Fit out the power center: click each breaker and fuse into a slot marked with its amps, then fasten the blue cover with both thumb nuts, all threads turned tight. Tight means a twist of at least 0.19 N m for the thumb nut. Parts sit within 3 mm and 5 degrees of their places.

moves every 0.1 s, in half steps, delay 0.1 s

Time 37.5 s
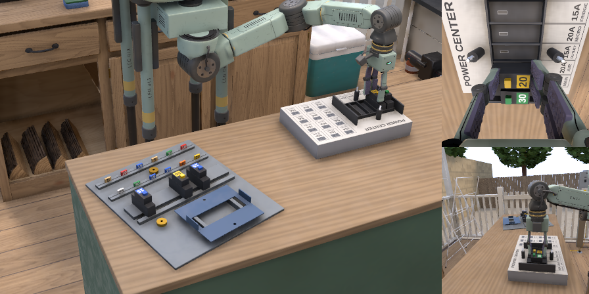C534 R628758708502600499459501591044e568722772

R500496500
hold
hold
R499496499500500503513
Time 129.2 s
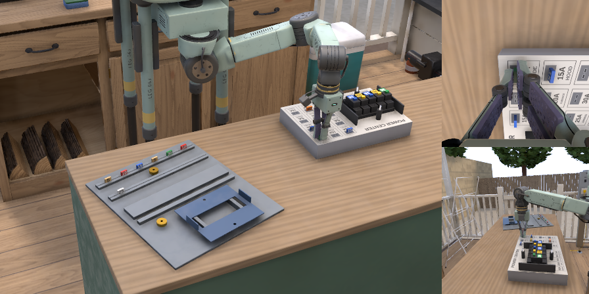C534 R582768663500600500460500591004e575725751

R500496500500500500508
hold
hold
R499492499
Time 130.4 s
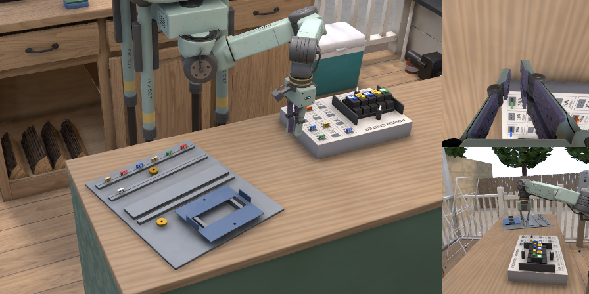C534 R558758653501600500455501590014e573717742

R394500459500494503500
R395500460
R395500460500494500500e488500424
R394500462499494501500e485504418
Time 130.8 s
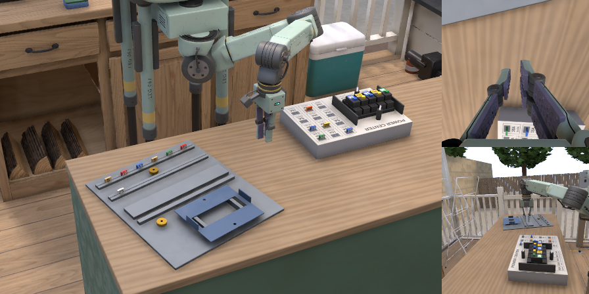C534 R537758645500600500452500588014e571712729

R392502460499494501500e477494419
R394500459499494501500e471498413
R395500460500494500500e469512406
R394500459500494500500
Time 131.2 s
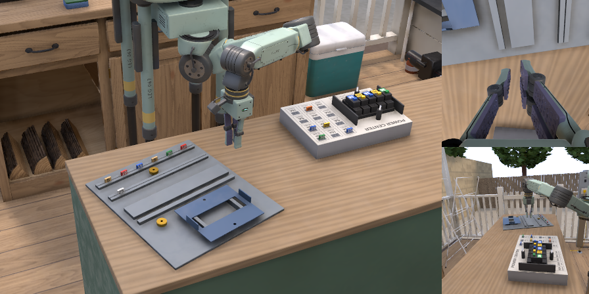C534 R515758636500600500448500585014e566712712

R394500459499494501500
R395498460499494501500e450510413
R395500460499494501500e444516410
R396502459e436504419
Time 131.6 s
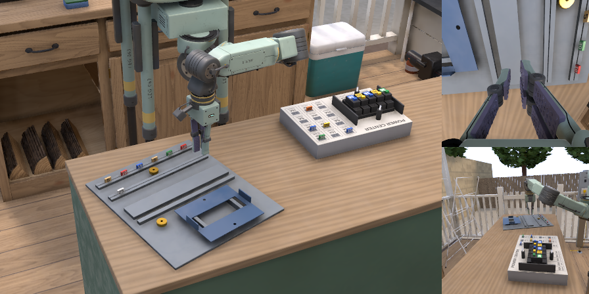C534 R492758628500600500444500583014e557712692

R394500459500496500500
R394498462499494501500
R395500460499494501500
R394502459499494501500
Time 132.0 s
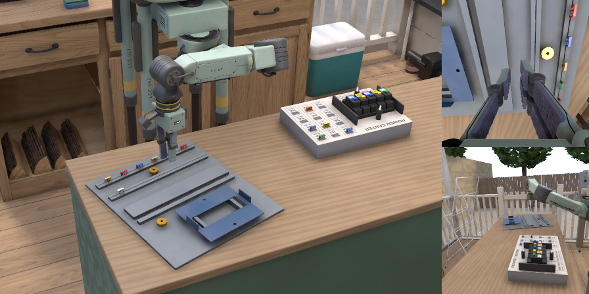C534 R470758619500600500441500581014e542712676

R395504460497494500500
R399514462497494500500
R409530465499494501500
R431546472
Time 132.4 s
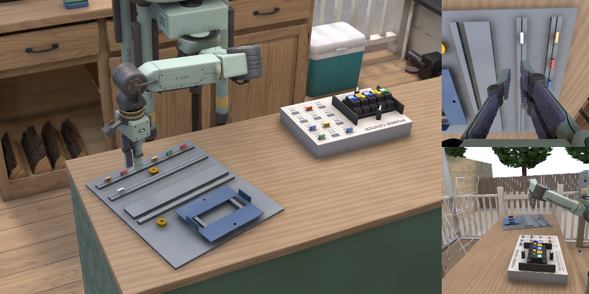C534 R449760610500600500437500578014e523712664

R457554482
R480552489
R494542495
R500526497
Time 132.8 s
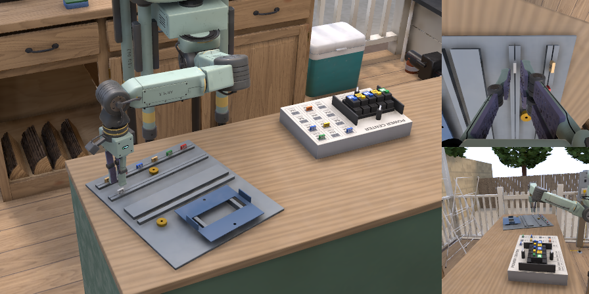C534 R440771607500600500437500577014e514717658

R501510501
hold
hold
hold
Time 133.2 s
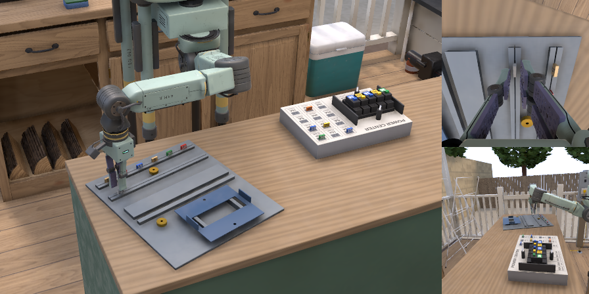C534 R440773607500600500437500577014e515718658

R501508499
R501516499500498500500
R501520499
R501518499
R500512500
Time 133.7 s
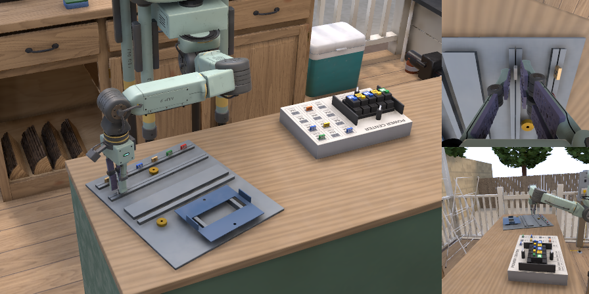C534 R440775607500600500436500577014e515719658

R500508500
hold
hold
R500500500500500500486
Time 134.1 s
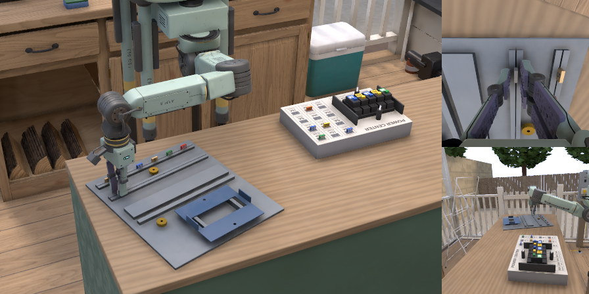C534 R440777607500600500436500577014e515720658

hold
hold
hold
hold
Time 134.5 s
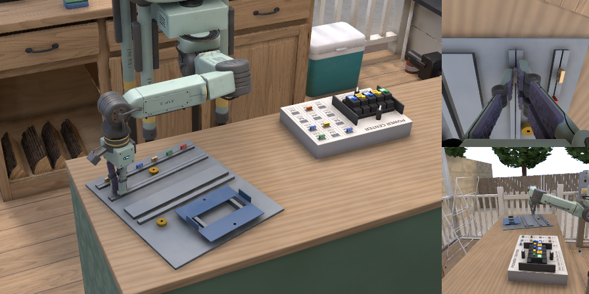C534 R440777607500600500436500577005e515720658

hold
hold
hold
R500482500
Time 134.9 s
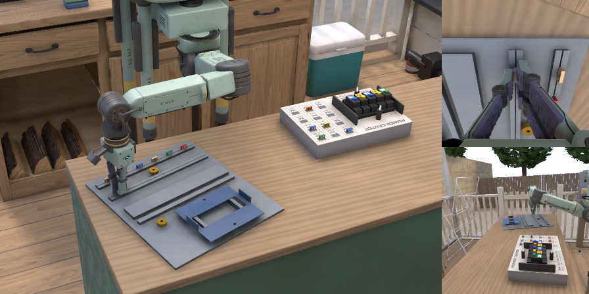C534 R440777607500600500436500577004e515720658

R504460501
R514434508499502499500
R530422517
R555426532501502499500
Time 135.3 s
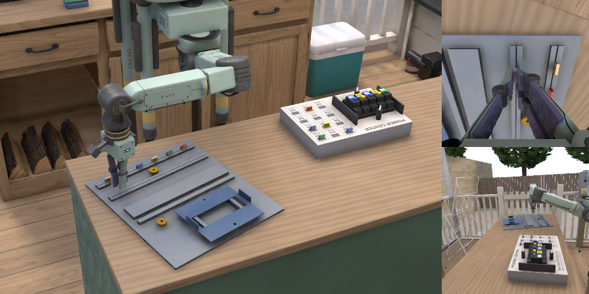C534 R442770607500600499436500577004e516717659

R578444545503504500500
R594470554503506500500e591502543
R600486557e599526543
R603498557501504499500
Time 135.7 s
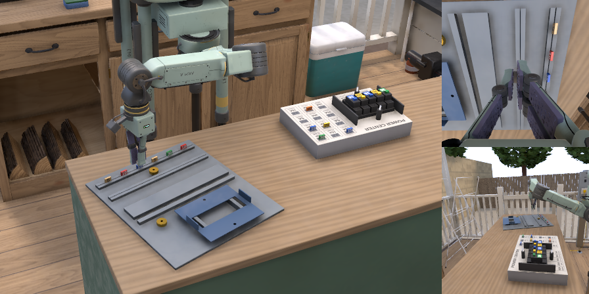C534 R456758616500600499439500579004e529712667

R600500557501506499500
R601500558501506499500
R601502558503506500500
R601504558503506500500e576506586
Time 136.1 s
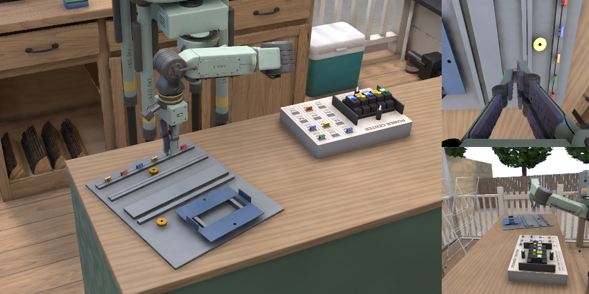C534 R477757628500600499441501581004e549715680

R601502558
R601500558501504499500
R600502557503506500500
R603502557503506500500
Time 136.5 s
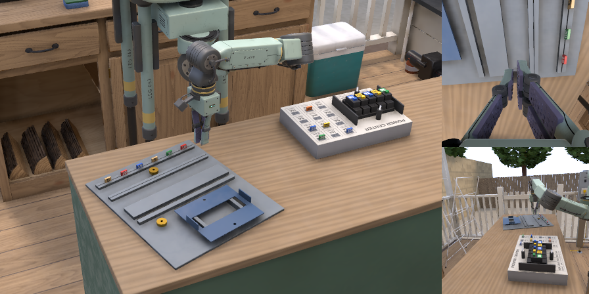C534 R498757640500600499444501583004e563718699

R601502555501506499500e544512603
R601502558500506500500e532488622
R603502560e523494619
R601500558500504500500e515498617
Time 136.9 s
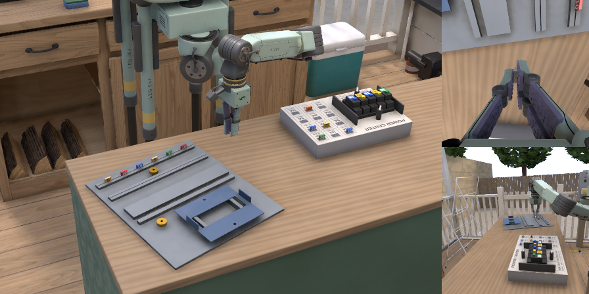C534 R518758652500600499448501585004e573720721

R600500557501506499500e506500609
R600500557501506499500e496492608
R601500558501504499500e491496604
R601500555501504499500e490502591
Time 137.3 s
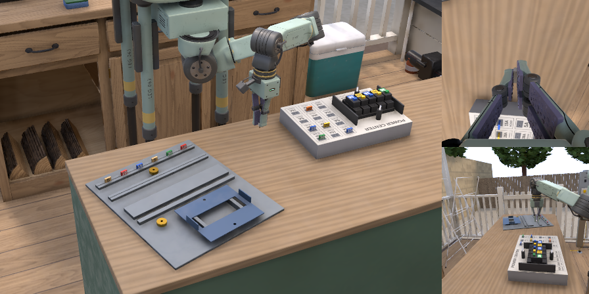C534 R539758665500600499451500587004e574720746

R601500555501506499500e482496587
R600500557500506500500e480500577
R599500558500504500500e477496572
R598502555501504499500e476492562
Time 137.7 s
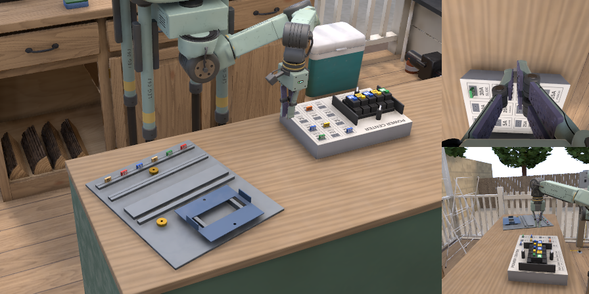C534 R560758677499600499454500589004e571720764

R601502555501504499500e479500552
R597504554501506499500
R590510550e487508534
R572520540500504497500e484492529
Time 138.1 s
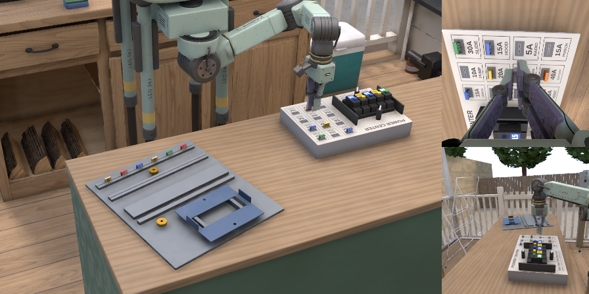C534 R581758690499600500457500590004e567722775

R554526530e488496522
R529530516
R510528504
R500516500500502500500
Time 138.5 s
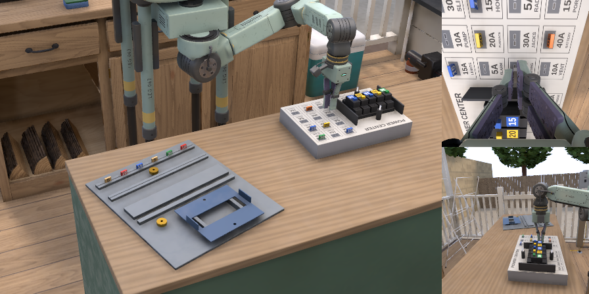C534 R593763696500600500459500591004e565722780

R499506499
hold
hold
hold
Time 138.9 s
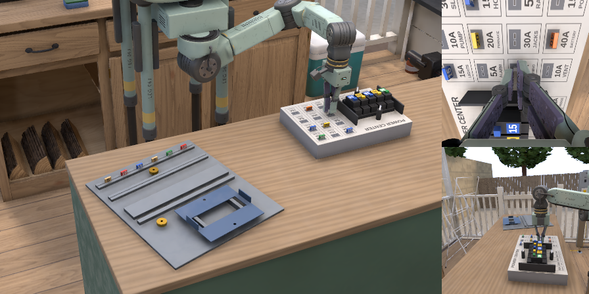C534 R593765696500600500460500591004e565723780

R500502500500498500500
R500504500
R500508500
R500514500
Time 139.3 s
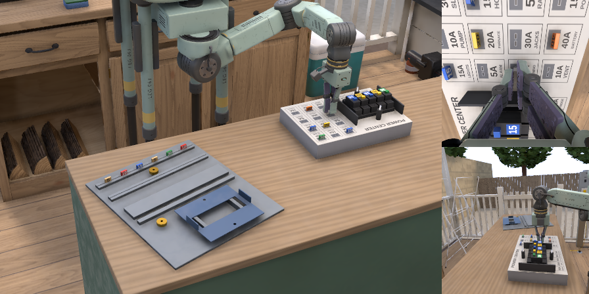C534 R593766696500600500459500591004e565723780

R500520500
R500530500
R500538500
R500532500
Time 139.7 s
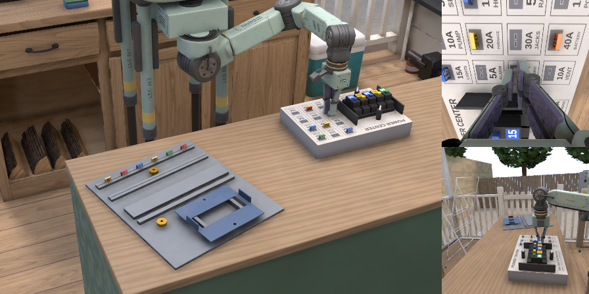C534 R593768696501600499459501591004e565724781

R500526500
R500512500
R500500500
R500496500
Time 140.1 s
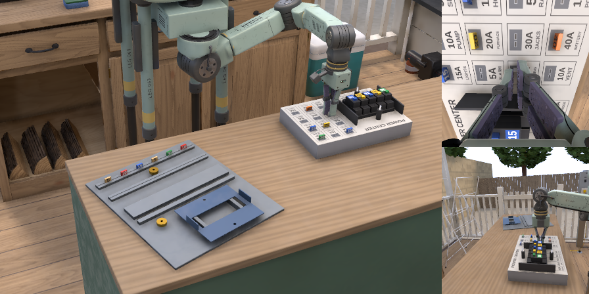C534 R593768696500600499459501591004e565725781

hold
hold
R500496500500500500510
R500496500500500500508
hold
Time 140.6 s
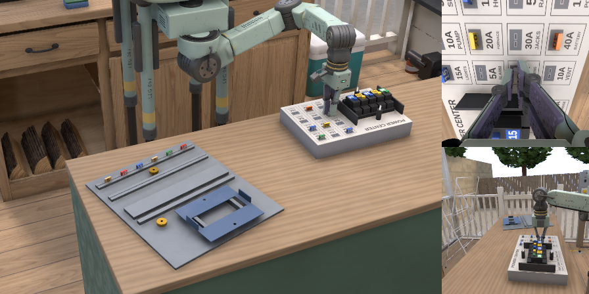C534 R593767696500600500459500591008e565724781

hold
R499492499
R496474499
R477460492
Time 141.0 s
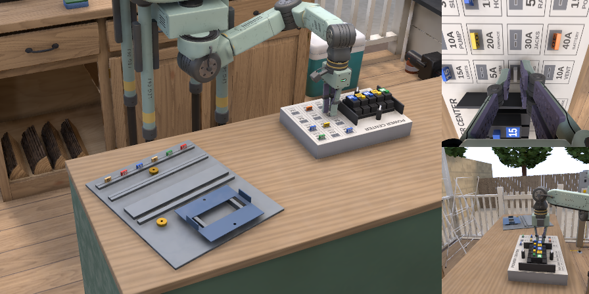C534 R593766696500600500459500591014e565724780

R446460485500496500500
R417472475500494500500
R400484470500494500500
R391492468501492501500e494468486
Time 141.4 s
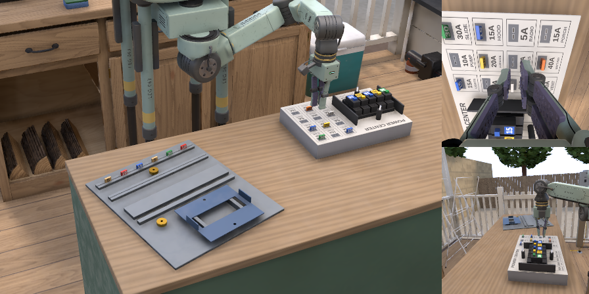C534 R580759692501600499456501590014e564719779

R388498468501492501500e498470479
R387500466500492503500e514496467
R387502466500492503500e518500460
R390502466499492501500e522502447
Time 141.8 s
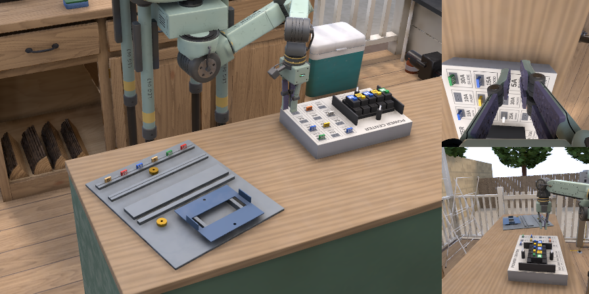C534 R557758685500600500451500587014e564714774

R391500468499494501500e522498438
R388500468500494503500e517488431
R387500466500492503500e516490417
R388500468499492501500e512490408
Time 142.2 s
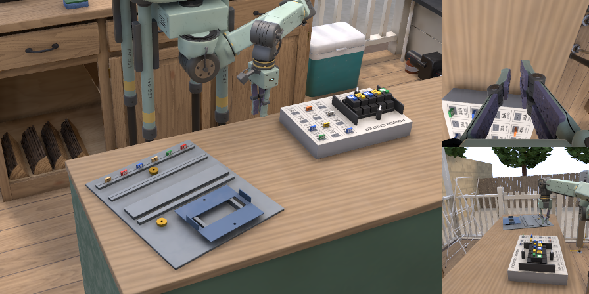C534 R534758678501600500447500585014e568712762

R391500468499492501500e510494398
R388500465500492503500e507496384
R388500465500492503500e503512367
R391502468499494501500e492510364
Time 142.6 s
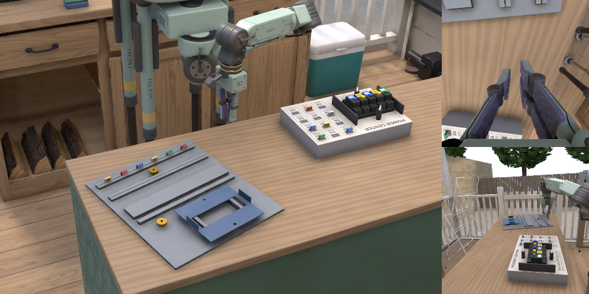C534 R511758671500600500442500581014e570710741

R390506466499494501500e479508364
R395516469499492501500e469512368
R404532471499492501500e466520381
R424546476
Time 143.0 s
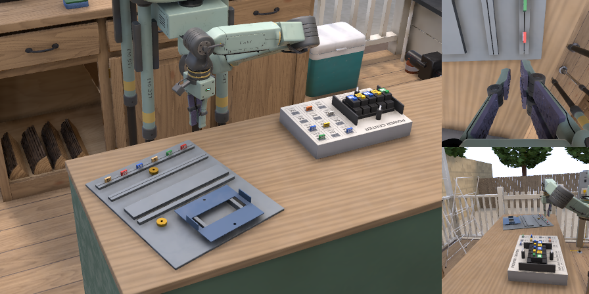C534 R489760664501600500438501578014e567712712

R451554485e479518443
R477550492500498503500e496534463
R493542499e506546476
R500526500e507536487
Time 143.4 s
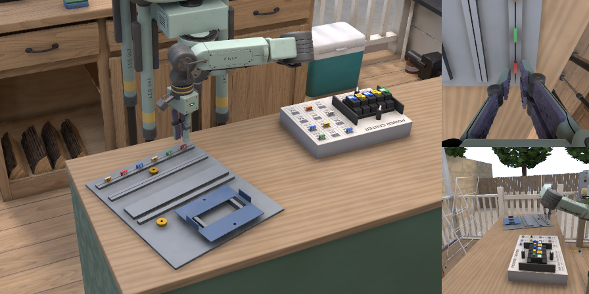C534 R480771661500600500436500577014e562716698

hold
R500502500
hold
hold
R501508499
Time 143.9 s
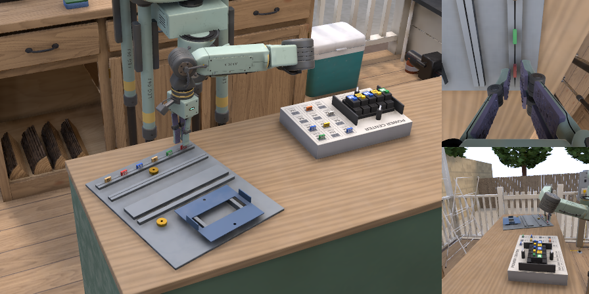C534 R480773661499600500436500577014e563721696

R501518499500500497500
R500522500
R500518500
R500510500
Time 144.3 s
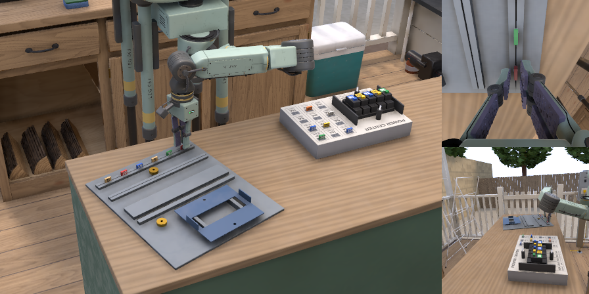C534 R480776661501600500436501577014e563721695

R500506500
R500504500
hold
hold
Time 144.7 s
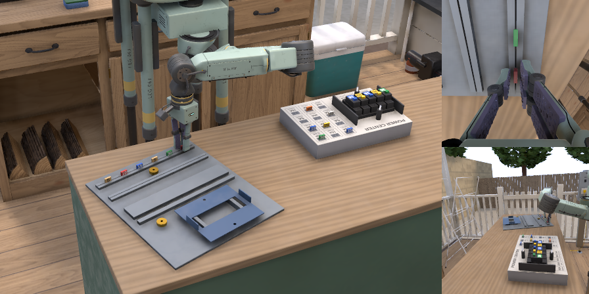C534 R480778661501600500436501577014e563722695

R500500500500500500486
hold
hold
hold
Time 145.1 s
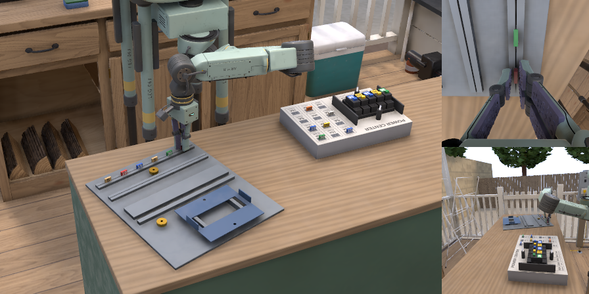C534 R480778661501600500436501577007e563722695

hold
hold
hold
hold
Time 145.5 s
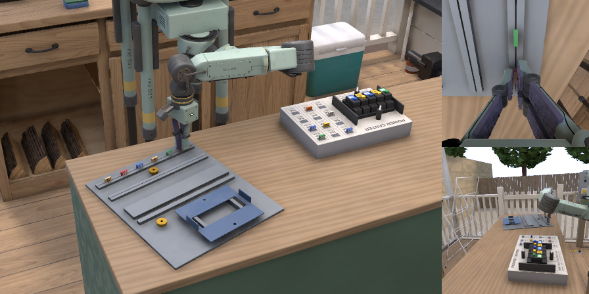C534 R480778661501600500436501577004e563722695

hold
hold
R501480501
R504458501
R516436506500502500500
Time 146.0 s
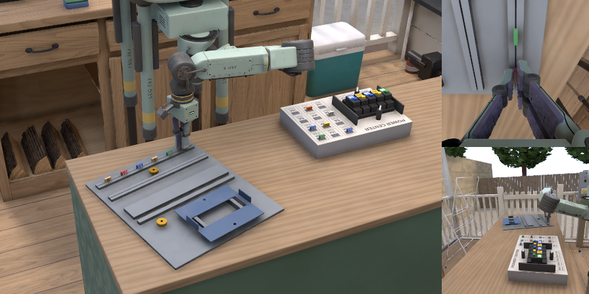C534 R480775661501600500436501577004e563721695

R533424514
R560430526501504501500
R586446536500506500500
R602472543500508500500e547516614
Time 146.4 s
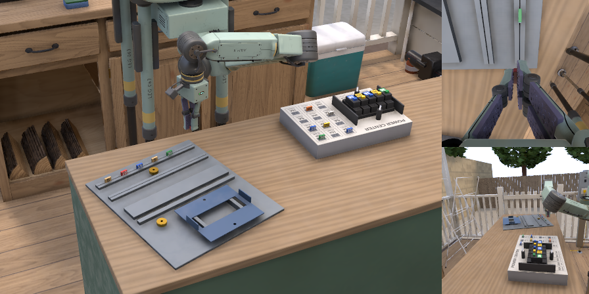C534 R489761665500600499438500579004e566719704

R605488545501508499500e538500636
R605498545501508499500e527502642
R605500545501508499500e513498645
R611502545501508499500e500496650
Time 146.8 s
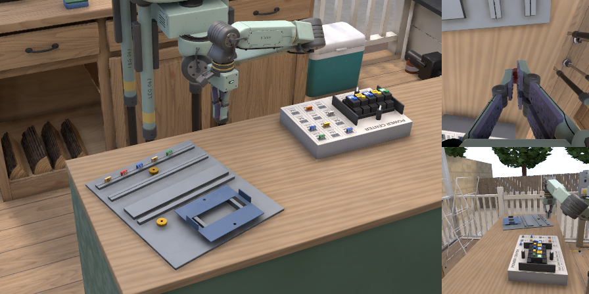C534 R511758674500600499443501582004e574721730

R608500545501508499500e489496639
R605502545501508499500e474492631
R608502545501506499500e467492622
R609500547501506499500e462492609
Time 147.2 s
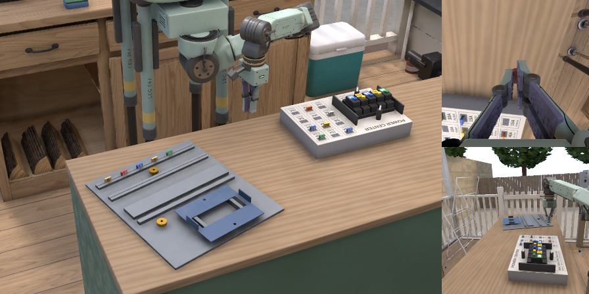C534 R533758684500600500448500585004e572721760

R606500544500508500500e468504585
R608500545501508499500e465500576
R609502544500508497500e469502564
R606500544500508497500e467492554
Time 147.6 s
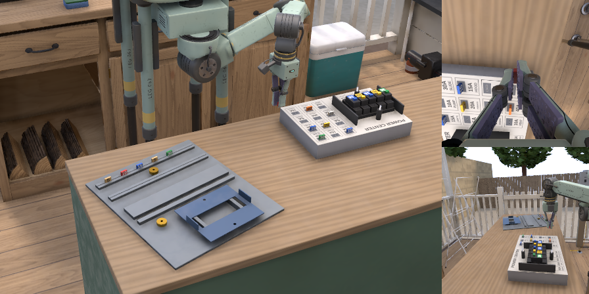C534 R555758694499600500452500588004e565721779

R608502545501508499500e475500542
R602506543501506499500e477496531
R598512539500506497500e480490522
R582518532500506497500e488498516
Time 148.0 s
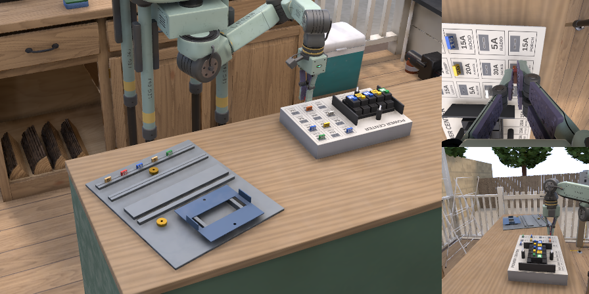C534 R577759704499600500457500590004e559721788

R560526523
R533532511
R511530502500502500500
hold
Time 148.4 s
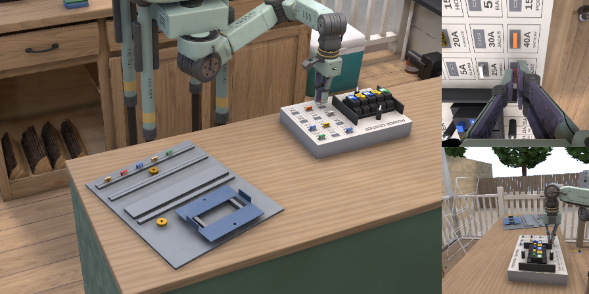C534 R587764708500600500459500591004e558723791

R499506499
hold
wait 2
R500502500
R500506500
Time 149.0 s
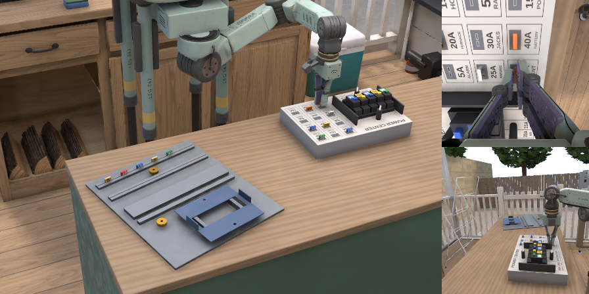C534 R587766708500600500459500591004e558724791

R500508500
R500514500
R500522500
R500530500
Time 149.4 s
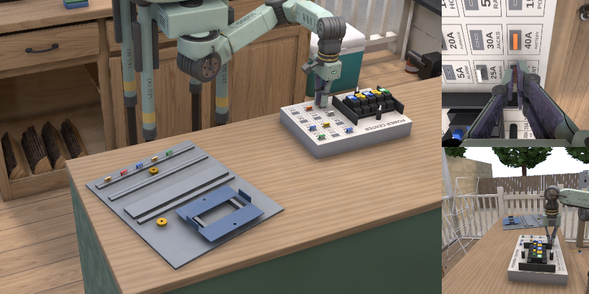C534 R587766708500600500459500591004e558724791

R500538500
hold
R500526500501500501500
R500514500
